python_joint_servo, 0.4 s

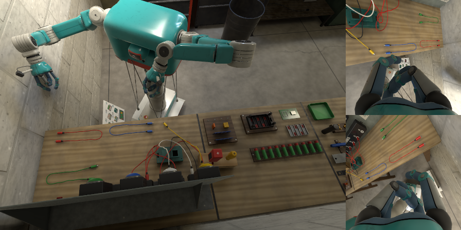R joints 53 62 -17 106 -95 88 1, 518 -277 1106, 43 42 -80, -57 -56 -60, 0, tips 0 22 80, 15 0 123, 0 -7 98, -15 0 123. L joints 121 84 -86 143 -90 67 71, 375 195 1149, 57 -19 -80, 76 -25 60, 0, tips 0 -22 80, 15 0 123, 0 8 98, -15 0 123. Torso joints 442. Base. Camera 737 464 1860, -39 -16 -91, -39 92 1
right.servo_j([0.932, 1.080, -0.303, 1.845, -1.663, 1.535, 0.024])
right.gripper.move(0.000)
right.move_thumb(0.000, 0.022, 0.080)
right.move_index(0.015, 0.000, 0.123)
right.move_middle(0.000, -0.007, 0.098)
right.move_ring(-0.015, 0.000, 0.123)
left.servo_j([2.119, 1.464, -1.509, 2.488, -1.568, 1.161, 1.238])
left.gripper.move(0.000)
left.move_thumb(0.000, -0.022, 0.080)
left.move_index(0.015, 0.000, 0.123)
left.move_middle(0.000, 0.008, 0.098)
left.move_ring(-0.015, 0.000, 0.123)
torso.move(0.442)
base.move(0.000, 0.000, 0.000)

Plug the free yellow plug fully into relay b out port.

right.servo_j([0.933, 1.080, -0.305, 1.848, -1.666, 1.534, 0.030])
right.move_thumb(0.000, 0.024, 0.085)
right.move_middle(0.000, -0.017, 0.087)
left.servo_j([2.119, 1.465, -1.509, 2.488, -1.568, 1.160, 1.237])
left.move_thumb(0.000, -0.023, 0.085)
left.move_middle(0.000, 0.016, 0.087)
left.move_ring(-0.016, 0.000, 0.123)
base.move(0.071, -0.002, 0.202)
